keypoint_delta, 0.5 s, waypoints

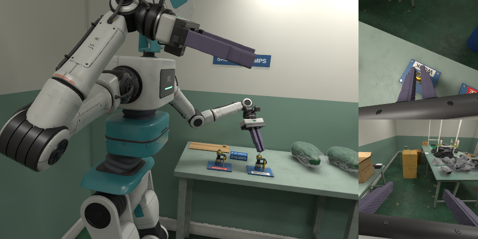R 129 -18 493, 93 29 -21, -25 11 -96, 128. L 448 420 1241, 25 81 -53, -91 0 -42, 12. Base. Camera 1285, 1 22 97, 100 -5 0

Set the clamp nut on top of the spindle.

L500514500511500505489500495 B500500500
